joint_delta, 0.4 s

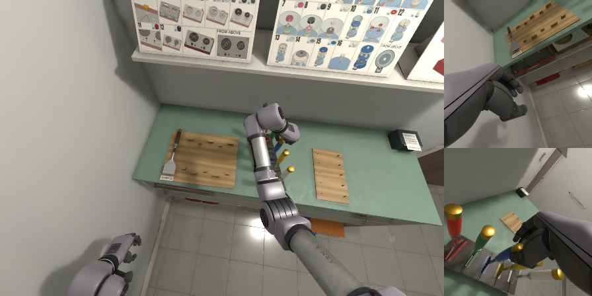R joints 32 -7 69 -44 -102 86, 562 -314 324, 0 0 -100, -2 -100 0, 23, tips 15 28 124, 22 65 125, 5 67 126, -12 42 56, -28 39 51. L joints -50 28 132 10 -55 20, 195 337 214, -21 0 -98, -98 4 21, 26, tips 15 -26 124, 22 -68 126, 5 -68 126, -11 -40 66, -27 -38 59. Torso joints 761. Base. Camera 222 -7 993, 44 -5 -90, -11 -99 0

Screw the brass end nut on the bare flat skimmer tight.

R375540731679690002509t500494500i500505500m500503500r500498509l500498507 L500499500500500499501t500500500i500500500m500500500r500500500l500500499
